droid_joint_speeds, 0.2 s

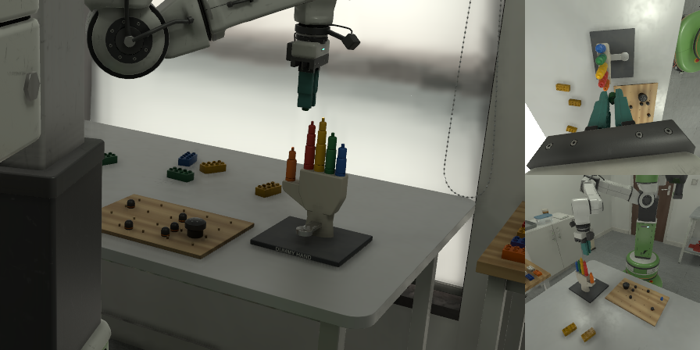R joints 69 109 -99 105 106 -76 -44, 819 -228 297, 1 0 -100, -97 23 -1, 14. Torso joints 413. Base. Camera -857 -366 651, 95 12 -29, 15 -99 6

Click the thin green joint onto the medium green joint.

[0.09, -0.06, -0.02, -0.35, 0.01, -0.07, -0.49, 1.00, -0.005, 0.000, 0.000, 0.00]
